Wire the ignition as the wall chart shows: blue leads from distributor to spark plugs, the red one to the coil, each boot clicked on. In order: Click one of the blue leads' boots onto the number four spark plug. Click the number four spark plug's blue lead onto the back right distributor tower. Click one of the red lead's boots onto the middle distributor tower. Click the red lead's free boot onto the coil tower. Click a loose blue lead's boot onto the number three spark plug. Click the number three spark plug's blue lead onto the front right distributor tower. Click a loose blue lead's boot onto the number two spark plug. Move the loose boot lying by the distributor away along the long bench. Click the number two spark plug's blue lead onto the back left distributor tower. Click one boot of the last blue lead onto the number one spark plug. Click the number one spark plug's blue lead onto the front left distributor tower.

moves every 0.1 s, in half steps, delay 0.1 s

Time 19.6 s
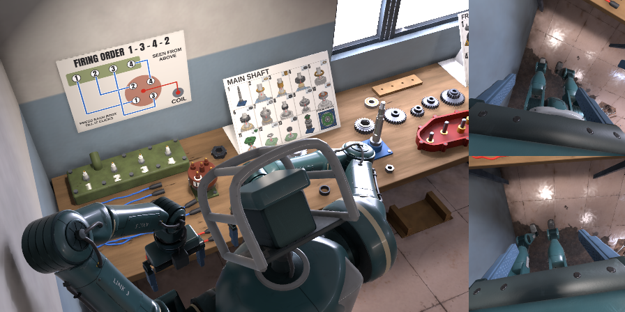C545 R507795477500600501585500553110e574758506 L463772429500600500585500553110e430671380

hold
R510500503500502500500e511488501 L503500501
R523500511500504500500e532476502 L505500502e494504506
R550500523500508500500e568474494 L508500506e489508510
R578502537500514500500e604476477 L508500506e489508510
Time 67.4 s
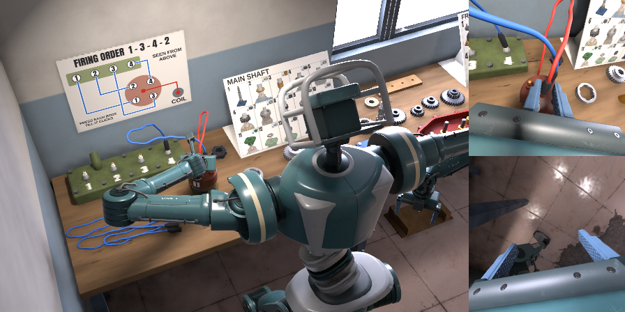C545 R646880555500600500592500460110e682762536 L466824577503564576600499496029e423765476

L497454459495490504500
L498432452491476505504e501474472
L500418456488466508511
L506416473483458512500
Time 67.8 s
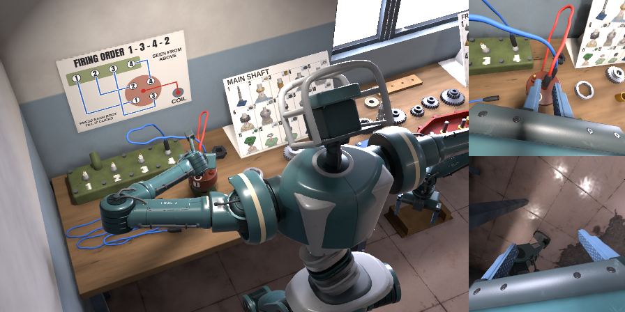C545 R646880555500600500592500460110e682762536 L466812568492568573600502508030e424760470

L513420495481454513500
L526438527481454513500e538410650
L535456554482454515500e562412669
L542476572484456514500e585434670
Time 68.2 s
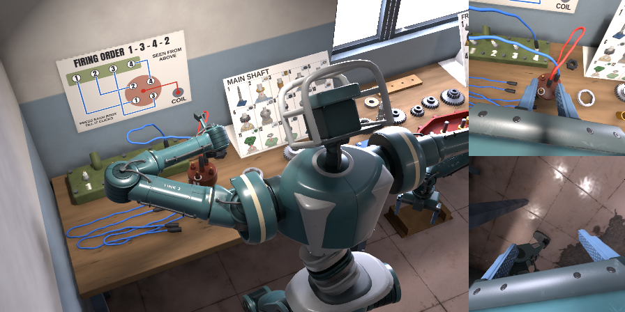C545 R646880555500600500592500460110e682762536 L469798569464574556591515539033e431743499

L542494581483456512504e596460653
L538510580483456512500
L535524577486456513497
L524546566486458513500
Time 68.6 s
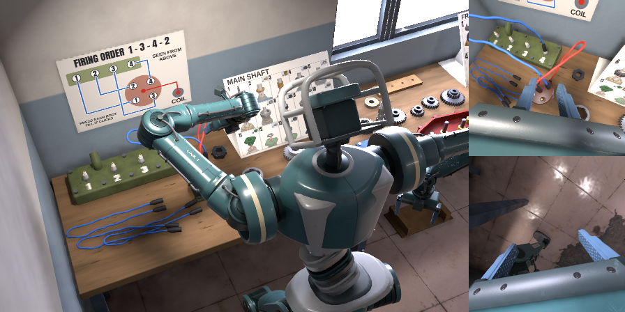C545 R646880555500600500592500460110e682762536 L478797586442575530572530563036e453740529

L510566554484458514500
L494582538484456514500
L486590526484456514500
L481590517487462511500e562576540
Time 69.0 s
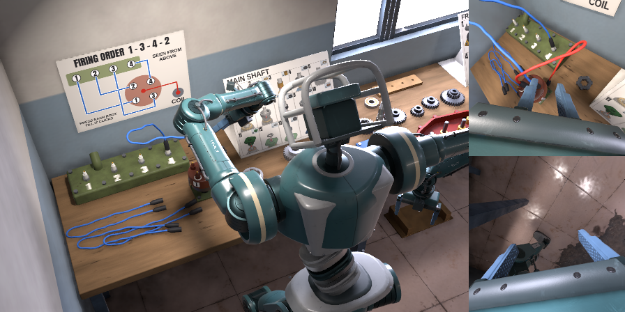C545 R646880555500600500592500460110e682762536 L480812596429571499544545578034e472754545

L479584513489470510500e558570529
L482562508494482506500
L489538504497492503500
L492516503
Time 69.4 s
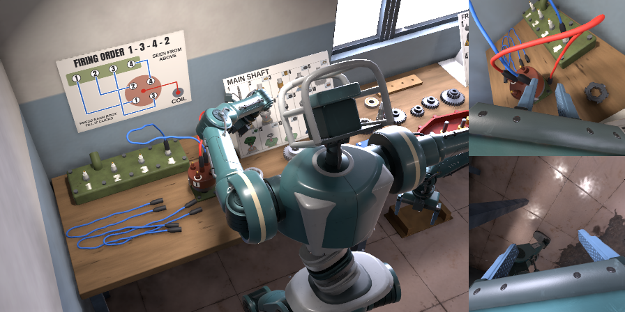C545 R646880556500600500592500460110e682762537 L477827599427566480525553581034e481766549

hold
L498502501
hold
hold
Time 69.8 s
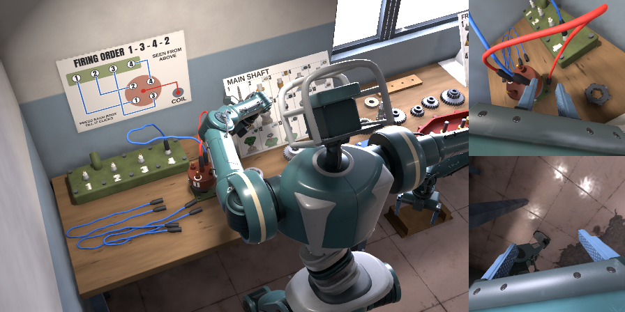C545 R646880555500600500592500460110e682762537 L476828599427565479524553581034e481766549

L500500500
L497504499500498500500
L491510499501494502500
L480520498504488505500
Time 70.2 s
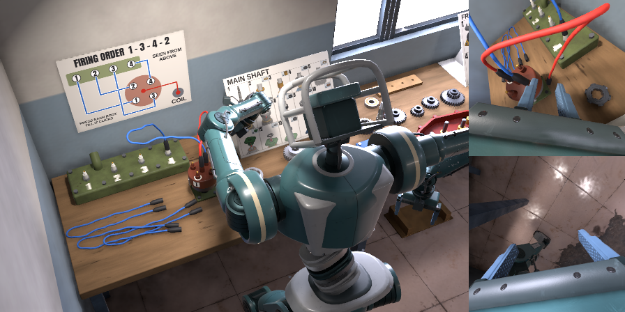C545 R646880555500600500592500460110e682762537 L475829599427565478522553582034e481767549

L469534496505480509500
L460544495506474511503
L458548493508474512500
L459544493508478510497
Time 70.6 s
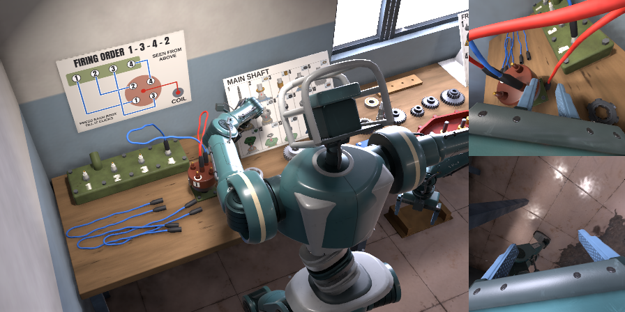C545 R646880555500600500592500460110e682762537 L467838598427561468504550587037e485777549

L461538492505482509500
L470530491504490505494
L477526495504498501500
L487520505509504495500
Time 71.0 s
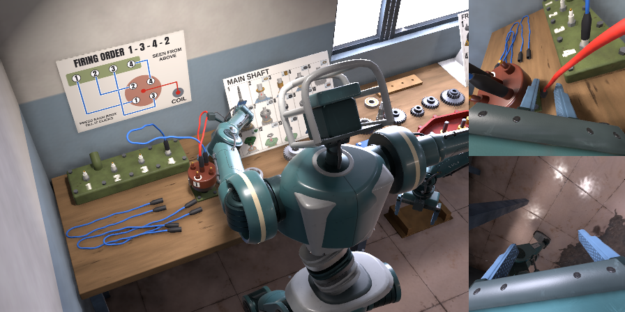C545 R646880555500600500592500460110e682762537 L460845596428560464494547588029e486783548

L501518516514508491500
L509516527520510489497
L513518532523512488507
L512518530525514485500
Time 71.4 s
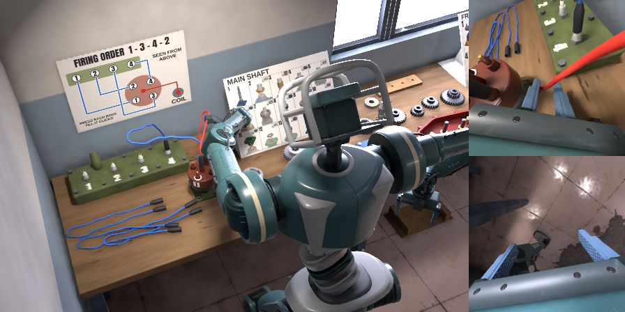C545 R646880555500600500592500460110e682762537 L461849600431567475502537593026e482782548

L512518528523514486500e469478496
L510516524520510489500
L508510516514508491500
L505506509508504493497
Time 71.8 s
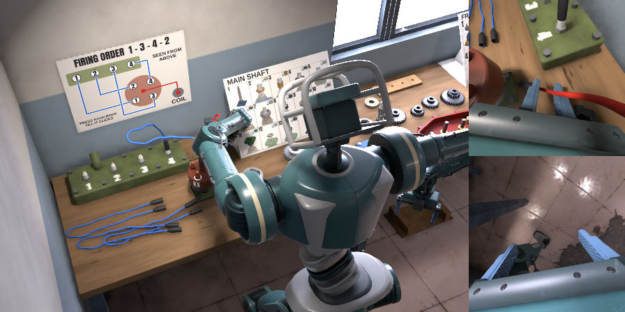C545 R646880555500600500592500460110e682762536 L464852606436577493514520597026e475778547

L501502502503502497509
hold
L500500500
hold
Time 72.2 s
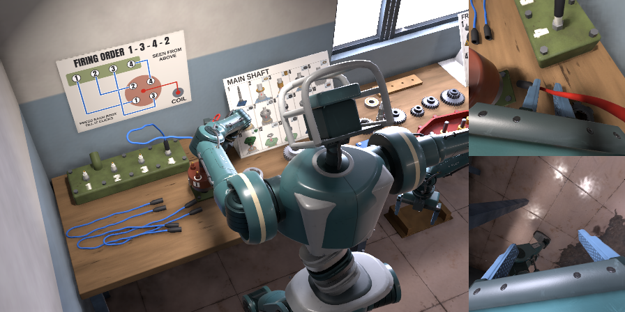C545 R646880555500600500592500460110e682762536 L464852607437578495515519597025e474777546

hold
hold
L503502503500506500500
L507504508502514499500
L515504518504528499500
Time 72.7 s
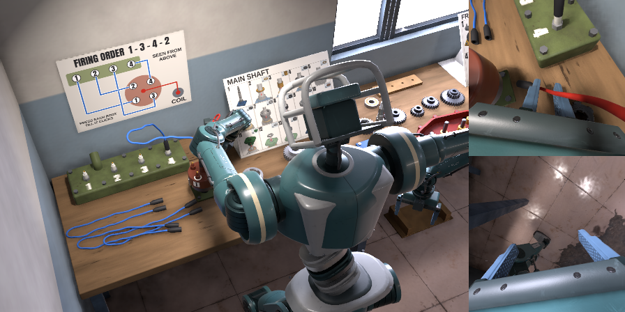C545 R646880555500600500592500460110e682762536 L465853607437578496517519597025e474777546

L523506524505540496500
L527508524502544495500
L531506523502544495500
L536504519502538495500
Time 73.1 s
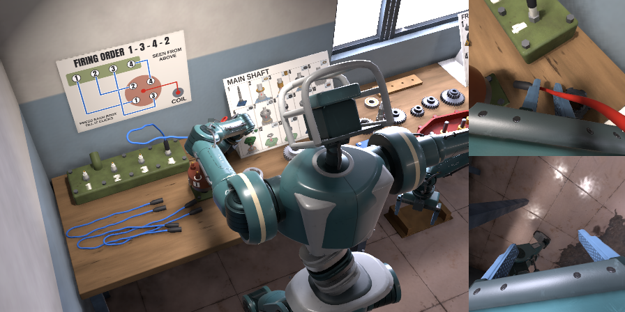C545 R646880555500600500592500460110e682762536 L470854612441579516545516588025e469775545

L537504515501532496500e496490499
L535504511499528496500e497490499
L532502508499526496500e498490501
L523500507499518498500
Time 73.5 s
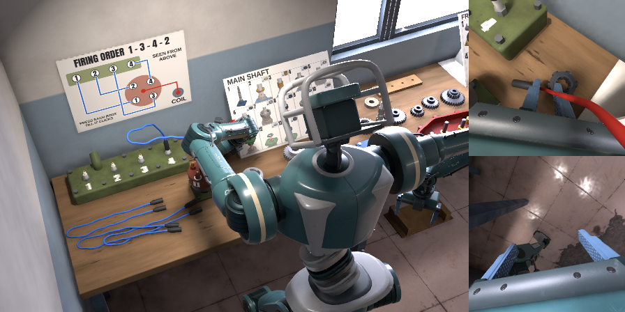C545 R646880555500600500592500460110e682762537 L478855614449581530565514575025e468772544

L514500504499510498500
L509502501
hold
hold
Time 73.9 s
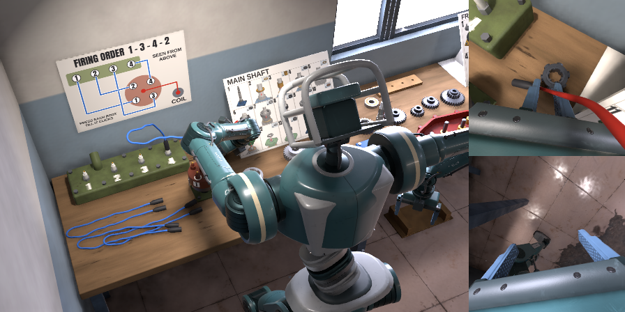C545 R646880555500600500592500460110e682762537 L480855615452581533570513570025e469772545

hold
L495500498498498501500
L488498496495494504505
L480494490492488509500
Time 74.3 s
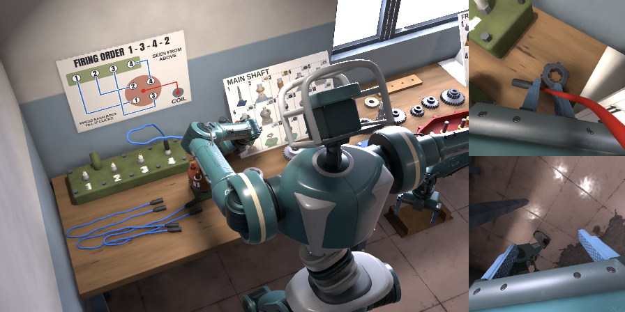C545 R646880555500600500592500460110e682762537 L480854615451581532570514570025e469772545

L473490488489484512500
L468488486486482513497
L465488484486480513500
L467488484486480513500
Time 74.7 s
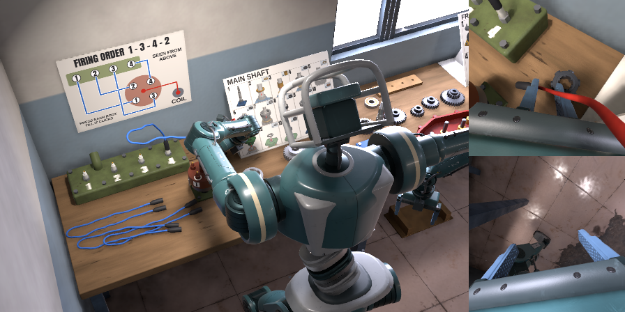C545 R646880555500600500592500460110e682762537 L475853613442579521561525576028e471773546

L470488485487482513503
L477492489491486511500
L487496492494492506500
L494498496497496503500
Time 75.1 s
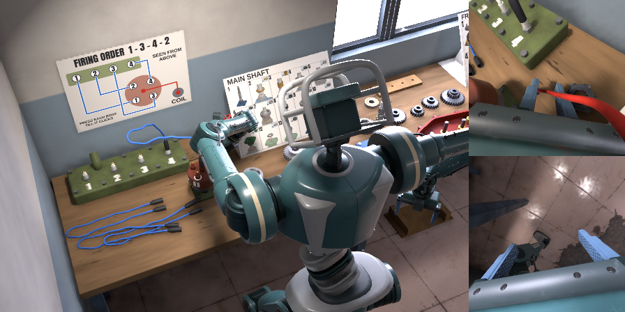C545 R646880555500600500592500460110e682762537 L468850609433574505547537580030e475775547

hold
L501500502
hold
L500500500500502500500
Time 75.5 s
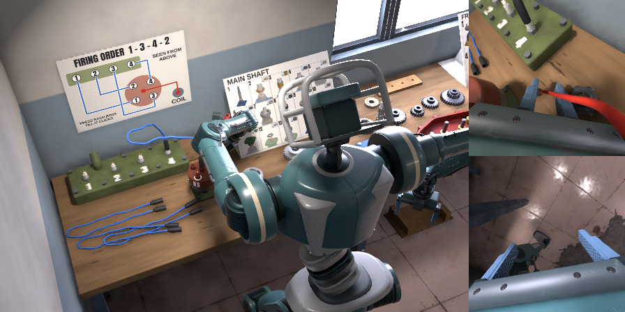C545 R646880555500600500592500460110e682762537 L467850609432574503546538580030e476775547

L500502500495506498500
L499502498489512498500
L500506494479522494500
L499508492471534491500e484490497
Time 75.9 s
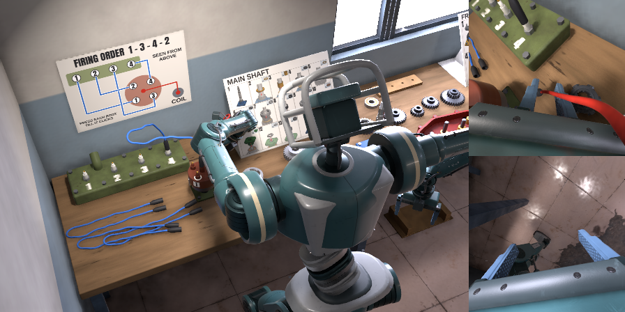C545 R646880555500600500592500460110e682762537 L468851609434575504552542574030e474775547

L499510490467540490500e484488497
L500512487465540491503
L499514485470534491500
L497514486476526491494
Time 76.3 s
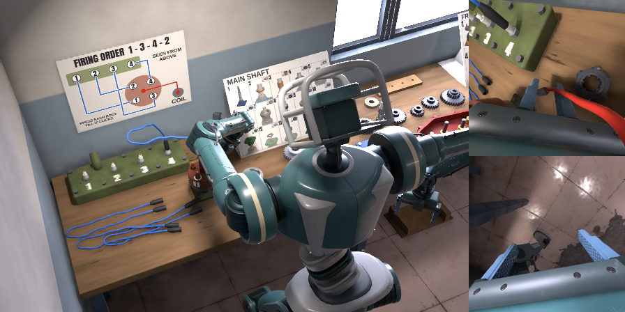C545 R646880555500600500592500460110e682762537 L467853606440580503572553545033e471773545

L495518485485516494500
L494520483493508498500
L494520483
L494518487
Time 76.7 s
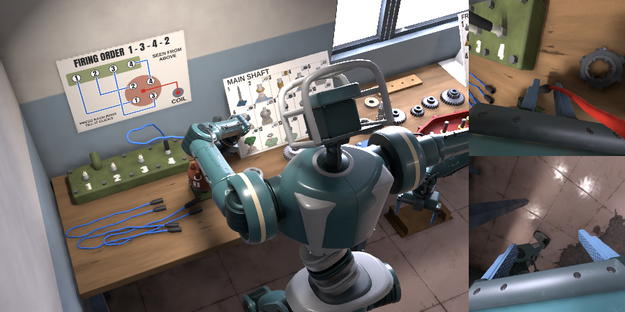C545 R646880555500600500592500460110e682762537 L467857603443582502578554531027e468774544

L495514491
L498508494500500500473
hold
hold
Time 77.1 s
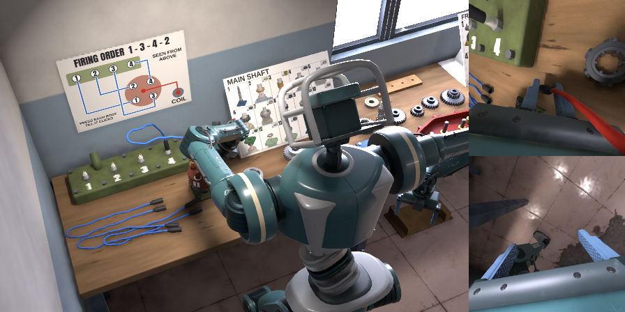C545 R646880555500600500592500460110e682762537 L466859601443582502578554532023e467775544

L500502500
hold
hold
L504490499
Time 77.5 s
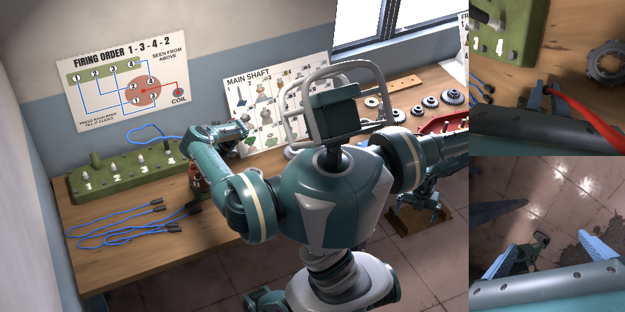C545 R646880555500600500592500460110e682762537 L465858601442582502578554532016e467775544

L504470499501504497500
Re500498500 L502438499504514492500e465442484
L502414495504524488500
L506400492505532484500
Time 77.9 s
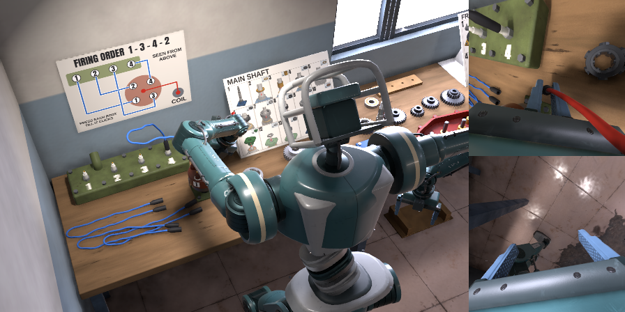C545 R646880556500600500592500460110e682762537 L466846601447584510583549524016e460764540

L508398491504540480500
L509396489505544477500e434432430
L512396485507544477500e438440422
R500500500 L516398478507544477500e443454418
